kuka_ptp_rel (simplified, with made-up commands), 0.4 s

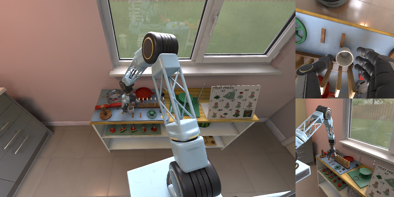R joints 2 49 18 100 -23 35 -55, 726 134 71, -1 0 -100, 9 100 0, 67, tips 0 -47 176, 30 44 178, 0 44 178, -30 44 178. Torso joints 507. Camera 17 181 918, 66 -19 -72, -28 -96 0

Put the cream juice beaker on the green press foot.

PTP_REL {A1 -0.34, A2 1.10, A3 -0.48, A4 -0.23, A5 -0.33, A6 -0.92, A7 0.24}
GRIP(33.0)
SET_thumb({thumb_x 0.0, thumb_y 8.6, thumb_z -0.4})
SET_index({index_x 0.0, index_y -8.4, index_z 0.1})
SET_middle({middle_x 0.0, middle_y -8.2, middle_z 0.1})
SET_ring({ring_x 0.0, ring_y -8.4, ring_z 0.1})
